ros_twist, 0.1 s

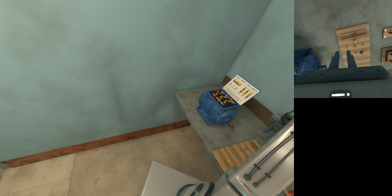R 523 -328 157, 0 1 -100, -88 -48 -1, 21. Base. Camera -2 181 750, 64 26 -73, 38 -92 0

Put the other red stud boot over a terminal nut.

twist: {linear: {x: -0.084, y: -0.118, z: -0.190}, angular: {x: 0.01, y: 0.00, z: 0.09}}
gripper: {position: 0.021}
cmd_vel: {linear: {x: 0.000, y: 0.000}, angular: {z: 0.00}}
